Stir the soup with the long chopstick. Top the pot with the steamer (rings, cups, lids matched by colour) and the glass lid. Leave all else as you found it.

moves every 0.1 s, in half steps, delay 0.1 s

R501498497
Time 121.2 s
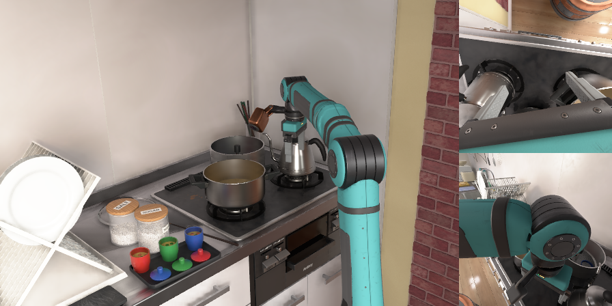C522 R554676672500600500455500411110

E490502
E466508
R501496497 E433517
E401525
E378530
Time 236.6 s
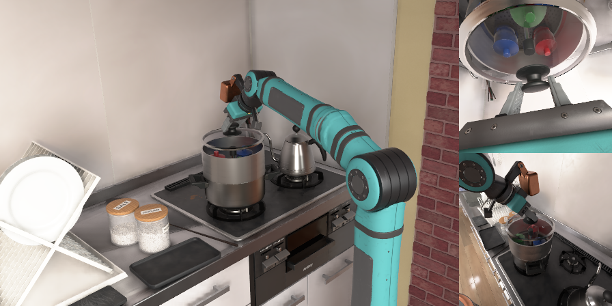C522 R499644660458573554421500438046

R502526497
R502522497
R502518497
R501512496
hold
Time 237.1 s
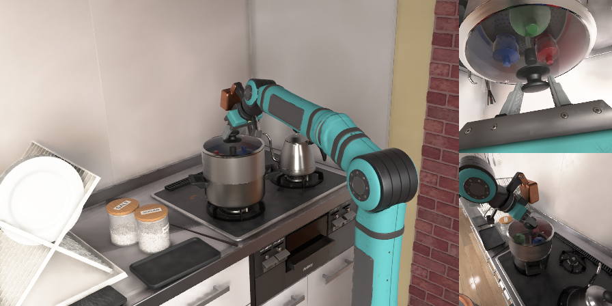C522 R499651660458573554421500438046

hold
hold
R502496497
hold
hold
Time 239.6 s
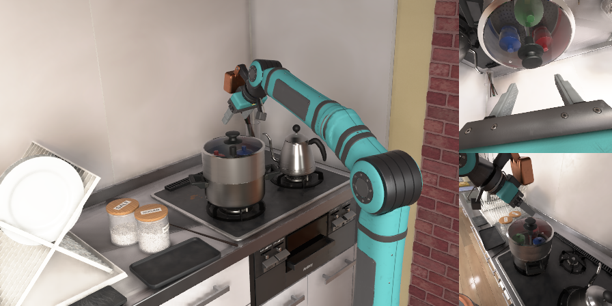C522 R504631653458573554421500438070

R512472484
hold
hold
hold
hold
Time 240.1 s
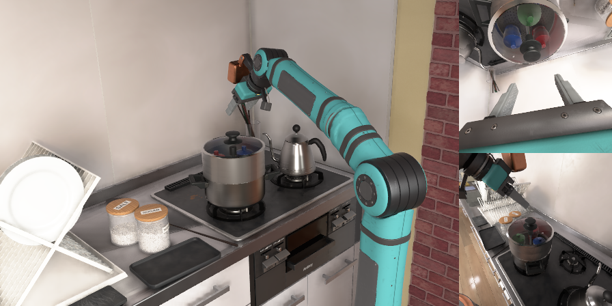C522 R506626650458573554421500438070

hold
hold
hold
hold
hold
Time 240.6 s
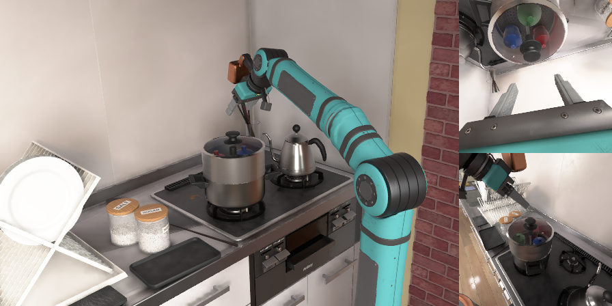C522 R506626650458573554421500438070

hold
hold
hold
hold
hold
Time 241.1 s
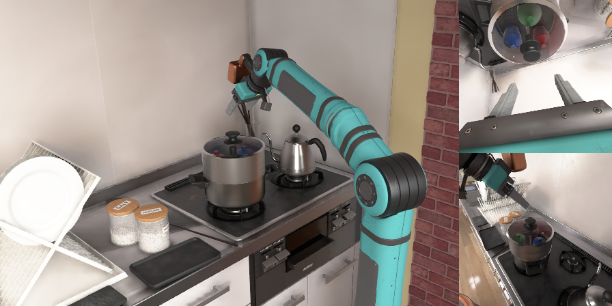C522 R506626650458573554421500438070

hold
hold
hold
hold
hold
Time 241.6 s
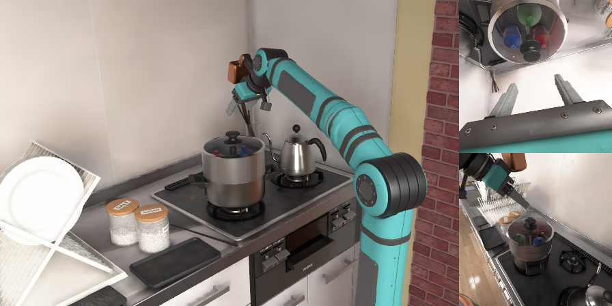C522 R506626650458573554421500438070

done
